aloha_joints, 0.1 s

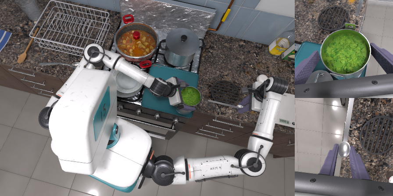R joints 110 63 -95 69 -86 106 -94, 487 -499 215, 0 0 -100, 98 17 0, 27. L joints 103 -3 -98 93 -112 48 53, 450 -244 180, 39 -59 -71, -84 -54 0, 128. Torso joints 408. Base. Camera 8 -163 1093, 35 12 -93, 41 -91 4
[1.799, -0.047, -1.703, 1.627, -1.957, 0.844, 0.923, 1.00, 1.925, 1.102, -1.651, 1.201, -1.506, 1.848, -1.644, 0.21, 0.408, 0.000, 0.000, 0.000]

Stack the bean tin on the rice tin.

[1.799, -0.047, -1.703, 1.627, -1.957, 0.844, 0.923, 1.00, 1.925, 1.102, -1.651, 1.200, -1.506, 1.848, -1.644, 0.00, 0.408, 0.000, 0.000, 0.000]
